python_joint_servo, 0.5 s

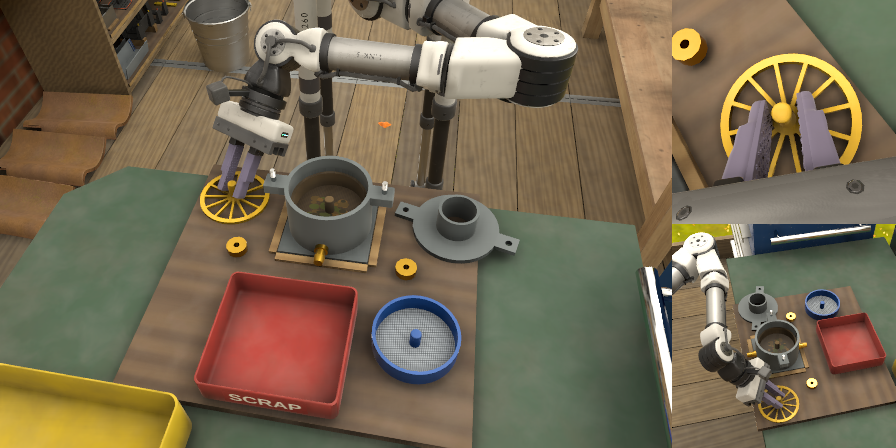R joints -43 94 86 145 126 78 -78, 612 -216 40, 58 -34 -74, -50 -87 0, 21. Torso joints 501. Camera 1198 7 665, -64 -7 -77, -7 100 -3
arm.servo_j([-0.746, 1.642, 1.503, 2.539, 2.196, 1.354, -1.360])
arm.gripper.move(0.021)
torso.move(0.501)

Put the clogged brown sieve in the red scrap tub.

arm.servo_j([-0.748, 1.658, 1.456, 2.530, 2.136, 1.361, -1.343])
arm.gripper.move(0.030)
